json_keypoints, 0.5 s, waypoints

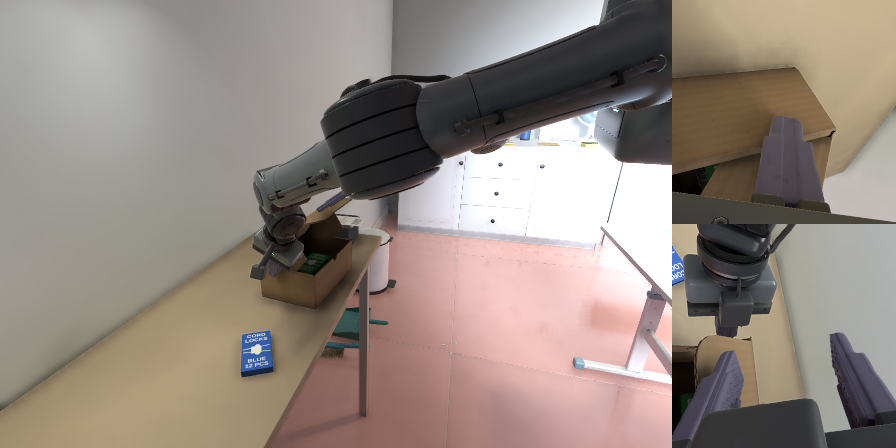R 601 79 263, 61 65 -46, 57 4 82, 68. L 667 148 94, 44 -38 -82, 89 7 45, 0. Base. Camera 203 738 478, 43 -83 -35, -89 -45 -2
{"right": {"points": [527.7, 0.9, 318.4, 575.6, 76.8, 227.4, 626.1, 80.3, 299.5]}, "left": {"points": [614.4, 193.5, 191.7, 675.6, 148.3, 98.3, 657.7, 147.0, 89.4]}, "base": [0.0, 0.0, 0.000]}

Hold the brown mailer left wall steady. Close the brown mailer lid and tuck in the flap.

{"right": {"points": [527.2, 0.4, 272.4, 562.6, 75.3, 175.1, 622.2, 79.4, 239.9]}, "left": {"points": [612.1, 192.6, 181.1, 672.6, 149.6, 86.3, 654.7, 148.4, 77.5]}}
